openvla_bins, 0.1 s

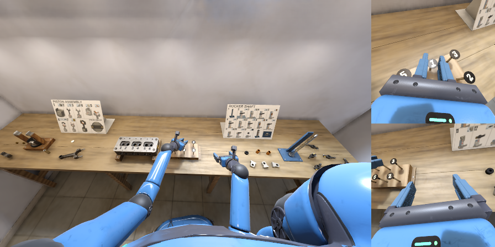R 242 204 810, -7 -12 99, 100 -7 6, 94. L -9 134 946, 46 -10 88, 82 42 -38, 27. Base. Camera 906, 0 -67 -74

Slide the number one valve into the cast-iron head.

128 128 128 128 128 128 255 128 128 128 128 128 128 41 128 128 128
